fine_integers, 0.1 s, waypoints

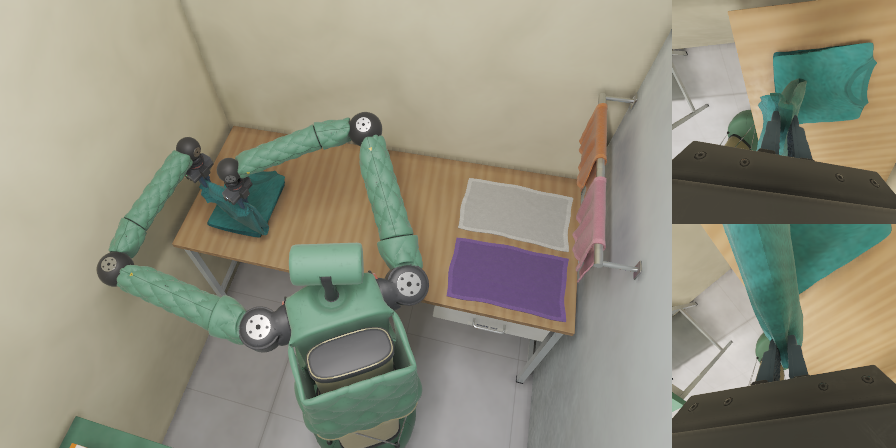R 639 220 1142, 0 0 -100, 63 -78 0, 11. L 795 348 1141, 0 0 -100, 63 -78 0, 11. Base. Camera -567 40 2698, 54 -7 -84, -28 -96 -10
63854,22009,114240,-29597,-10442,2,1135,79473,34777,114136,29577,10504,-46,1075,0,0,0

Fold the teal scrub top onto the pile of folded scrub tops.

65353,23264,113976,-28734,-12707,51,600,78950,38288,114008,28760,12732,40,657,-9,1,2
